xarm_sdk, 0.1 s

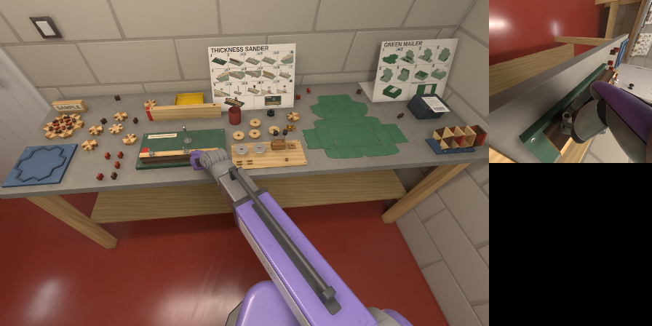R 521 535 45, 80 11 -60, -39 85 -36, 0, tips 15 33 122, 16 61 122, 6 33 80, -8 30 73, -17 31 64. Base. Camera 26 198 780, 57 20 -80, 33 -94 0
arm.set_servo_cartesian([520.6, 535.0, 45.4, -149.1, 46.1, -132.3])
arm.set_gripper_position(0)
arm.move_thumb(15.0, 32.6, 121.9)
arm.move_index(16.1, 60.6, 122.0)
arm.move_middle(6.4, 33.3, 80.5)
arm.move_ring(-8.5, 30.2, 73.3)
arm.move_little(-17.1, 30.7, 64.4)
base.move(0.0, 0.0, 0.0)

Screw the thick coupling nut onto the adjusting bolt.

arm.set_servo_cartesian([520.8, 533.9, 44.8, -163.6, 49.0, -143.1])
arm.move_thumb(16.0, 39.1, 120.4)
arm.move_index(16.6, 57.6, 121.5)
arm.move_middle(6.4, 32.9, 77.8)
arm.move_ring(-8.5, 29.2, 69.3)
arm.move_little(-16.0, 30.9, 62.2)
